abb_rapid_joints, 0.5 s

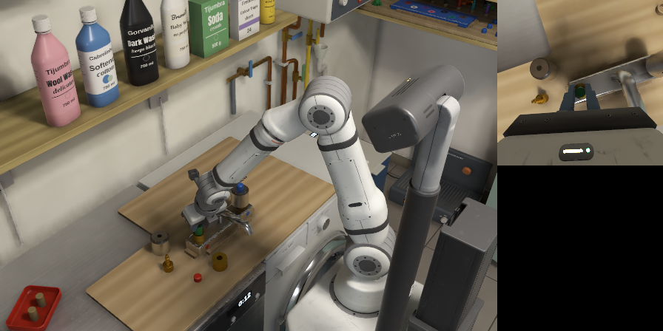R joints -24 15 128 -45 22 78, 511 137 102, 42 -10 -90, -23 -97 0, 19. Torso joints 481. Base. Camera -306 886 1147, 51 -61 -61, -77 -64 0
MoveAbsJ [-24.1,15.1,128.3,-45.4,21.7,78.1], vmax, fine, tool0;
g_MoveTo 18.7;
Set_torso [480.6];
Set_base [0.0,0.0,0.0];

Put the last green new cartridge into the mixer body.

MoveAbsJ [-23.9,17.1,128.9,-49.5,20.0,82.5], vmax, fine, tool0;
g_MoveTo 0.0;
Set_base [0.1,0.0,0.0];
